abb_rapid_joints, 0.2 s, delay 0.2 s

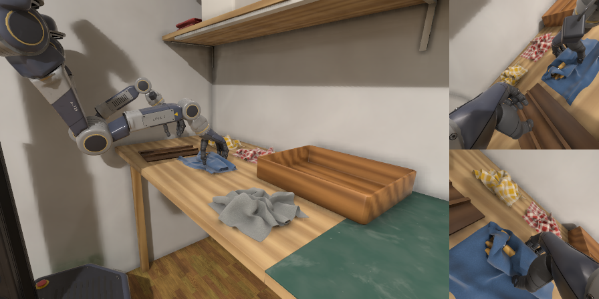R joints -38 35 39 71 -14 -64 -12, 599 -64 777, -1 0 -100, 98 21 -1, 51, tips 15 12 124, 21 78 125, 4 78 125, -13 76 122, -28 74 109. L joints 4 18 -12 105 2 -86 4, 506 145 853, 0 0 -100, -99 11 0, 30, tips 15 -24 124, 21 -70 126, 4 -69 125, -12 -69 121, -27 -71 110. Torso joints 554. Base. Camera 226 -893 1070, 44 86 -27, 89 -46 1
T_ROB_R: MoveAbsJ [-38.0,35.2,38.7,71.1,-14.0,-63.6,-12.4], vmax, fine, tool0;
T_ROB_R: g_MoveTo 51.1;
T_ROB_R: Set_thumb [15.3,11.7,124.5];
T_ROB_R: Set_index [20.7,77.7,125.3];
T_ROB_R: Set_middle [3.8,77.8,125.3];
T_ROB_R: Set_ring [-12.9,75.8,121.5];
T_ROB_R: Set_little [-27.5,73.8,109.4];
T_ROB_L: MoveAbsJ [3.6,18.3,-12.2,104.7,2.2,-85.5,3.6], vmax, fine, tool0;
T_ROB_L: g_MoveTo 30.0;
T_ROB_L: Set_thumb [14.7,-24.4,124.1];
T_ROB_L: Set_index [21.1,-69.7,125.8];
T_ROB_L: Set_middle [4.0,-69.2,125.3];
T_ROB_L: Set_ring [-12.3,-69.5,121.4];
T_ROB_L: Set_little [-27.4,-71.2,109.6];
Set_torso [553.5];
Set_base [0.0,0.0,0.0];

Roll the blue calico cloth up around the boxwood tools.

T_ROB_R: MoveAbsJ [-37.6,35.8,38.6,70.1,-14.2,-63.2,-12.4], vmax, fine, tool0;
T_ROB_R: g_MoveTo 35.5;
T_ROB_R: Set_thumb [16.5,32.0,122.4];
T_ROB_R: Set_index [20.7,67.7,124.3];
T_ROB_R: Set_middle [3.8,71.8,124.3];
T_ROB_R: Set_ring [-12.7,74.6,121.2];
T_ROB_R: Set_little [-27.5,73.7,109.4];
T_ROB_L: MoveAbsJ [3.6,18.3,-12.2,104.7,2.3,-85.5,3.6], vmax, fine, tool0;
T_ROB_L: g_MoveTo 30.1;
T_ROB_L: Set_thumb [14.8,-24.2,124.1];
T_ROB_L: Set_middle [4.0,-69.3,125.3];
T_ROB_L: Set_ring [-12.2,-69.5,121.4];
T_ROB_L: Set_little [-27.3,-71.4,109.6];
